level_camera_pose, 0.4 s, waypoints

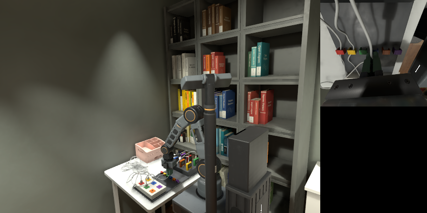R 26 694 1175, 5 100 5, 79 -1 -62, 3. Base. Camera 762, -1 18 98, 100 6 0
R507673544505600505579499438003 B500500500

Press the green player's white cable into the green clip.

R511677551502600503580500441004
